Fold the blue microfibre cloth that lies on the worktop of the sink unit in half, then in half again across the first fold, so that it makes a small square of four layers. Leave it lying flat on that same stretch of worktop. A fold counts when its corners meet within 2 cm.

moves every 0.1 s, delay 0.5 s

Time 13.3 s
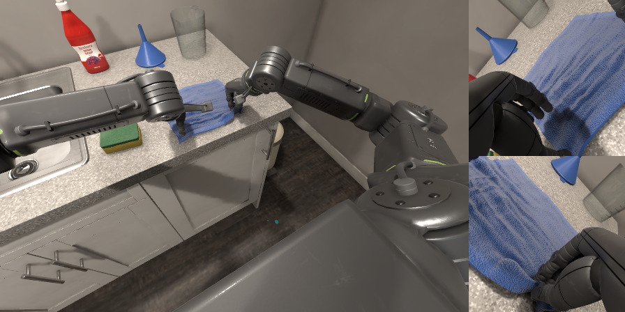C554 R499605369496600505439494579000t512531605i518544606m504543606r489538602l477540591e584578320 L465601348499600506525506403039t513486604i518435605m503435605r489434602l477434592e412548276

L499508499t499508502i500496501m500499501
L499505499t500505501
Lt500506501
Lt500507501i500499500
Lt499508501
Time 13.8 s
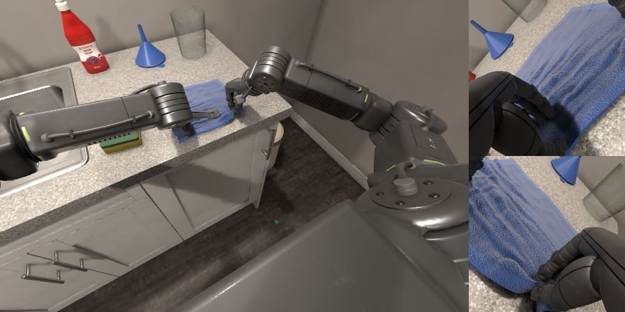C554 R499605369496600505439494579000t512531605i518544606m504543606r489538602l477540591e584578320 L466607349498600506528506404027t513478603i518440605m503437604r490436602l477434592e414552277

Lt499509501
Lt499510501
Lt499499501i500505500m500505500r500505500l500505500
Lt500498501
Li500505500m500505500
L499503498t500497500i500506500m500505500r500504500l500505500
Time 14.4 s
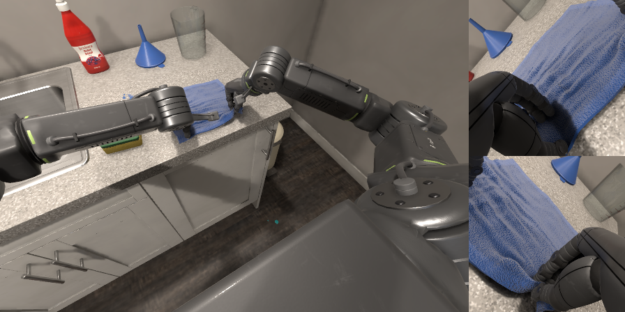C554 R499605369496600505439494579000t512531605i518544606m504543606r489538602l477540591e584578320 L466608350498600506528506404031t513480604i518437605m503437605r490437602l477435592e414552277

Lt500496500i500506500m500505500r500504500l500505500
L499503499i500506500m500505500r500504500l500505500
Lt500496500i500506500m500505500r500504500l500505500
Lt500496500i500506500m500505500r500504500l500505500
Li500506500m500505500r500504500l500505500
Lt500496500i500507500m500505500r500504500l500506500
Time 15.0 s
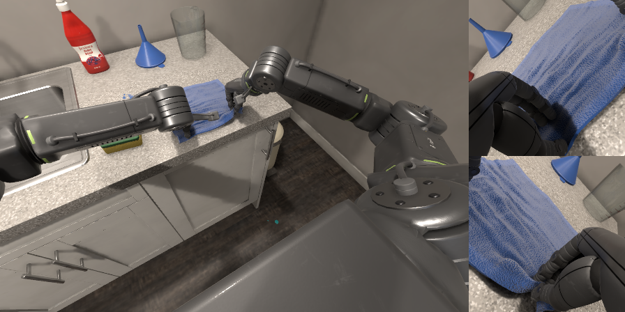C554 R499605369496600505439494579000t512531605i518544606m504543606r489538602l477540591e584578321 L466608349498600506528506404022t513478604i518444606m503443605r490442602l477441592e414552277

Lt500496500i500507499m500505500r500504500l500506500
Lt500496500i500508498m500505500r500504500l500506500
Lt500495500i500507498m500506500r500505500l500506500
Lt500495500m500506500r500505500l501506500
Lt500499500m500506500r500505500l501505500
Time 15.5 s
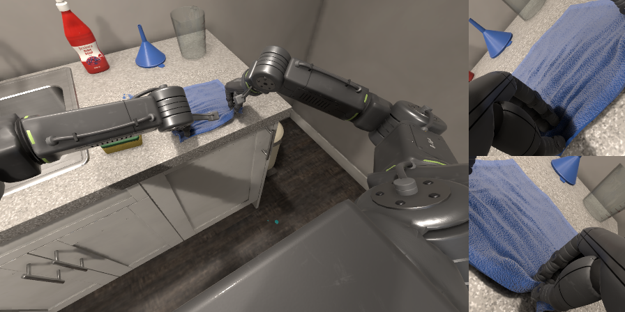C554 R499605369496600505439494579000t512531605i518544606m504543606r489538602l477540591e584578321 L466608349498600506528506404010t513474604i518453606m503451605r490449602l477449592e414552277

Lt501490497i499506498m500503498r500507500
Lt503475490i498514494m501507496
Lt505462480i497520489m501510493
R500498499 L500502498t506459476i497523487m501512493
R500493498 L500494497
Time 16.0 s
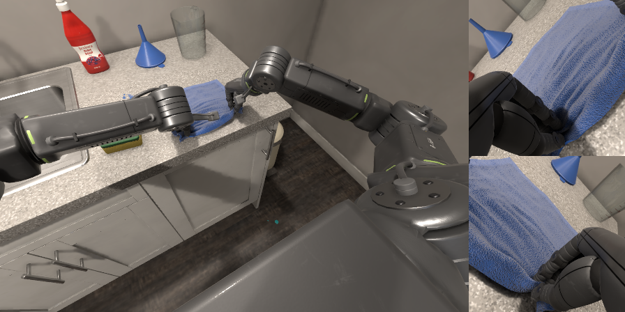C554 R499605369496600505439494579000t512531605i518544606m504543606r489538602l477540591e584578321 L466608349498600506528507404002t513472605i518458606m503457606r489455602l476458592e414552277

R501485496 L500485496e499488499
R503479491e506485502 L500476492e498477498
R506476486e510479501 L501470489e498467497
R508480483e512480499 L502470485e499464496
R508483484 L501474486e500465495
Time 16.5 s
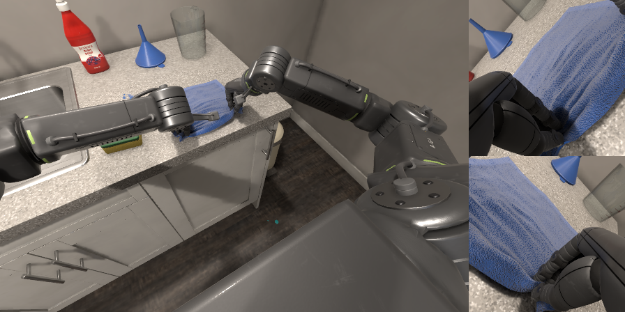C554 R499605369496600505439494579000t512531605i518544606m504543606r489538602l477540591e584578321 L466608349498600506528507404000t513470605i518458606m504458606r489461602l477460592e414552277

R506490488 L501482490e501474496
L500491494e501487498
hold
hold
L499499498
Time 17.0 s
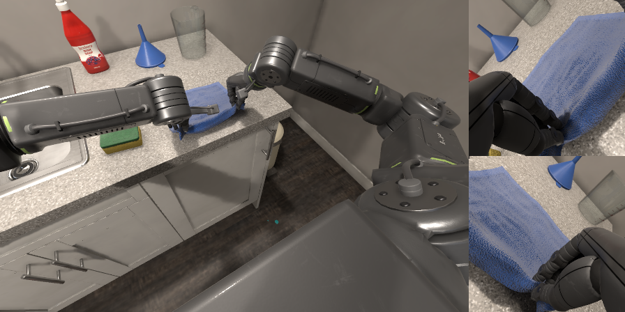C554 R501598365496600505439494579000t512531605i518544606m504543606r489538602l477540591e588571320 L467599346498600507528507404000t513469605i518457606m503459605r489462602l477460592e413541276

hold
R498493501 L498494500
R495484505e492494508 L495484504
R488476514500499500500e483490515 L490476512
R481473525500498500500e474487521 L482472522500499500500
